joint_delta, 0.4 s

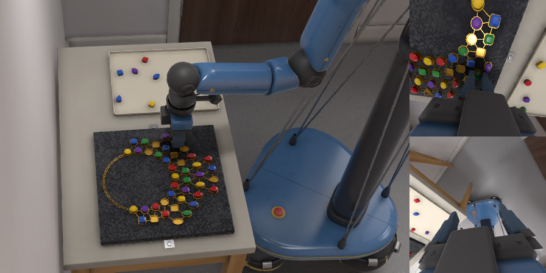R joints -27 28 86 0 -114 27, 532 11 142, 0 0 -100, 0 -100 0, 94. L joints 44 2 102 0 -104 -10, 343 470 32, 0 0 -100, 57 -82 0, 17. Torso joints 760. Base. Camera -69 1437 1387, 21 -58 -79, -90 -44 9

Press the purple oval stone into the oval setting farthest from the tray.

R500499501500500500500 L491504519500477502500 B500500500
